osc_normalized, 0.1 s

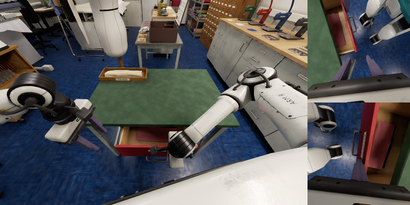R 276 -140 717, 17 -4 -98, 95 -26 18, 0. L 357 153 884, -3 -12 -99, -92 38 -2, 60. Base. Head -14 49. Camera 146 -19 1288, 64 -16 -75, -25 -97 0

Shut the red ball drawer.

[0.038, -0.011, -0.001, -0.013, -0.039, 0.000, 1.00, 0.000, 0.000, 0.000, 0.000, 0.000, 0.000, 0.06, 0.000, 0.000, 0.000, 0.000, 0.000]
